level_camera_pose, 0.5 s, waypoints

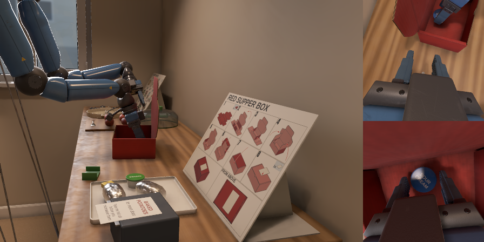R -150 317 1198, 37 93 6, 15 0 -99, 63. L -197 203 1410, 38 70 -61, -92 20 -34, 40. Base. Camera 359, 1 19 98, 100 -4 0
R463579550537593506515500401063 L451551603538570439408520466040 B500500500

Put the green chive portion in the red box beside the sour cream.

R457558536537593503508500400076
